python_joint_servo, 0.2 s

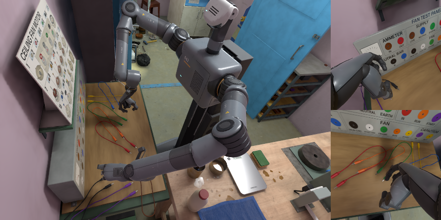R joints 97 69 -118 121 -101 47 -58, 398 -119 120, -26 48 -84, 61 -59 -53, 18, tips 17 22 107, 26 70 109, 6 44 75, -13 40 67. L joints 94 65 -124 89 -139 -8 -92, 615 184 128, 9 -38 -92, -93 31 -21, 18, tips 17 -22 107, 26 -70 109, 6 -44 75, -13 -40 67. Torso joints 764. Base. Camera 672 541 951, -42 -53 -74, -87 47 16
right.servo_j([1.687, 1.207, -2.056, 2.106, -1.767, 0.828, -1.017])
right.gripper.move(0.018)
right.move_thumb(0.017, 0.022, 0.107)
right.move_index(0.026, 0.070, 0.109)
right.move_middle(0.006, 0.044, 0.075)
right.move_ring(-0.013, 0.040, 0.067)
left.servo_j([1.645, 1.136, -2.169, 1.548, -2.419, -0.145, -1.601])
left.gripper.move(0.018)
left.move_thumb(0.017, -0.022, 0.107)
left.move_index(0.026, -0.070, 0.109)
left.move_middle(0.006, -0.044, 0.075)
left.move_ring(-0.013, -0.040, 0.067)
torso.move(0.764)
base.move(0.000, 0.000, 0.000)

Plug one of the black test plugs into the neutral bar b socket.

right.servo_j([1.687, 1.207, -2.056, 2.106, -1.766, 0.828, -1.017])
left.servo_j([1.598, 0.873, -2.277, 1.205, -2.542, -0.411, -1.487])
base.move(0.000, 0.000, -0.001)
